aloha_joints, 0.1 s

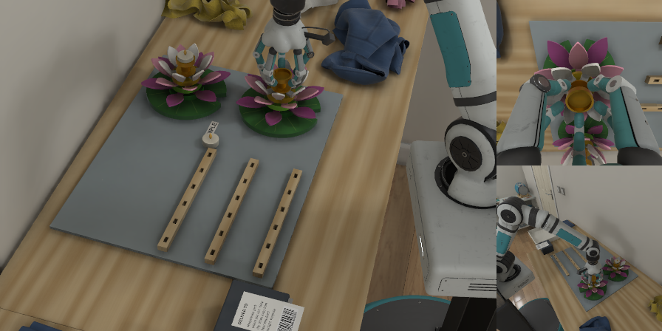R joints 48 28 102 0 50 -69, 415 -400 125, 0 0 -100, 94 35 0, 54, tips 0 -35 147, 33 -11 147, 20 28 147, -20 28 146, -33 -11 147. Torso joints 622. Base. Camera 479 1027 1246, 0 -71 -71, -100 -3 3
[0.845, 0.480, 1.780, -0.001, 0.881, -1.203, 0.34, 0.000, -0.035, 0.147, 0.033, -0.011, 0.147, 0.020, 0.028, 0.147, -0.020, 0.028, 0.146, -0.033, -0.011, 0.147, 0.622, 0.000, 0.000, 0.000]

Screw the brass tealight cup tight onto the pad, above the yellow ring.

[0.845, 0.479, 1.782, 0.002, 0.878, -1.650, 0.34, 0.000, -0.035, 0.147, 0.033, -0.010, 0.147, 0.020, 0.027, 0.147, -0.020, 0.027, 0.146, -0.033, -0.011, 0.146, 0.622, 0.000, 0.000, 0.000]
